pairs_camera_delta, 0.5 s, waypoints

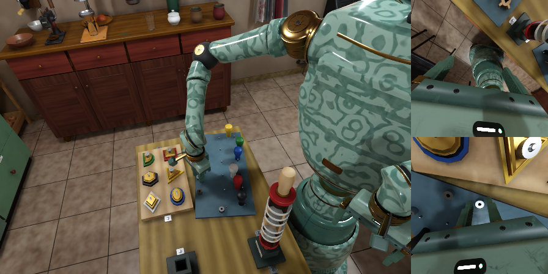R -27 151 964, 6 70 71, -58 -55 60, 31. L 358 234 574, 3 72 69, -63 -52 58, 110. Base. Camera 810, -6 -71 -70

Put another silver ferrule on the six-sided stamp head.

R: position x=+1 y=+1 z=+2 rotation rx=+0.0 ry=-0.1 rz=+0.0 grip=-31 | L: position x=+0 y=+0 z=+0
